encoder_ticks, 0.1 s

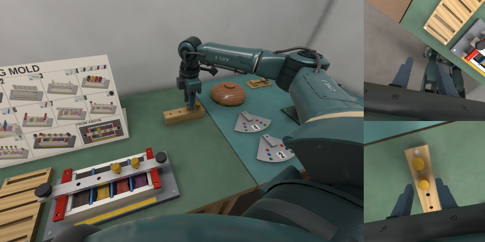R joints 83 54 -84 84 -94 91 -47, 514 -340 84, -1 -1 -100, -97 24 1, 42. L joints 128 75 -103 124 -68 104 -120, 328 311 242, 0 0 -100, 16 -99 0, 42. Torso joints 398. Base. Camera 99 -44 470, 61 -39 -69, -53 -85 0
2995,2668,1093,3007,977,3081,1518,42,3500,2902,879,3462,1271,3232,684,42,398,0,0,2048

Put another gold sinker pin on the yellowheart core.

2975,2666,1088,3003,968,3058,1516,42,3500,2902,879,3462,1271,3232,684,42,398,0,0,2048
